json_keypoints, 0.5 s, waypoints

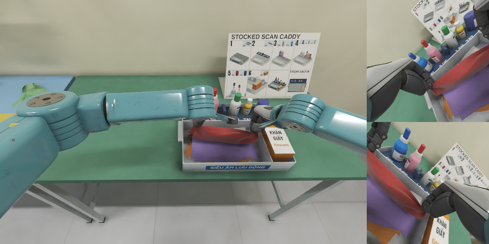R 502 -250 111, 0 0 -100, 100 -2 0, 0, tips 15 46 122, 21 55 126, 4 53 124. L 512 -51 129, 0 0 -100, -100 2 0, 0, tips 15 -48 121, 23 -55 125, 4 -53 124. Base. Head 0 49. Camera 134 0 576, 66 0 -75, 0 -100 0
{"right": {"points": [501.2, -250.3, 231.4, 491.9, -250.0, 111.4, 511.8, -250.3, 111.5], "thumb": [15.4, 45.6, 122.1], "index": [20.6, 55.0, 125.6], "middle": [3.6, 52.5, 123.8]}, "left": {"points": [511.7, -51.8, 249.0, 501.9, -51.2, 129.0, 521.9, -51.6, 129.0], "thumb": [15.0, -48.4, 121.1], "index": [22.9, -55.3, 125.4], "middle": [4.4, -53.4, 124.3]}, "base": [0.0, 0.0, 0.000], "head": [-0.001, 0.851]}

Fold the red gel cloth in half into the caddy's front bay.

{"right": {"points": [490.1, -252.1, 215.9, 473.7, -251.6, 96.7, 493.7, -252.0, 95.6], "thumb": [19.0, 70.4, 108.8], "index": [19.4, 33.0, 114.9], "middle": [4.6, 44.3, 119.8]}, "left": {"points": [506.1, -51.9, 227.6, 488.2, -51.7, 108.5, 508.1, -51.9, 107.2], "thumb": [19.5, -70.4, 109.1], "index": [19.7, -33.9, 115.4], "middle": [4.9, -44.4, 119.9]}, "base": [0.1, 0.1, 0.000], "head": [-0.003, 0.851]}
